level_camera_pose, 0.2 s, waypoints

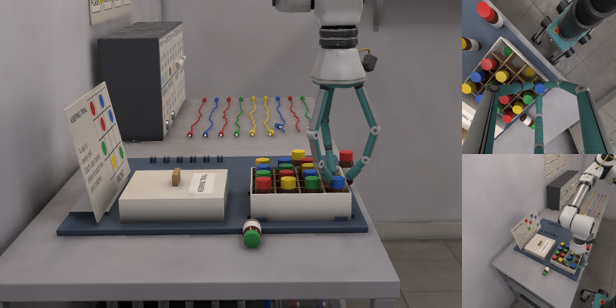R 164 316 1089, 0 100 0, 22 0 -98, 27, tips 0 -20 199, 18 10 199, -17 10 199. Base. Camera 403, -1 25 97, 100 2 0
R541579522500600500522500402027t500500500i500500500m500500500 B500500500

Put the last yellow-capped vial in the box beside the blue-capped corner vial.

R539572530500600500523500403041t500493500i506504500m493504500 B500501500
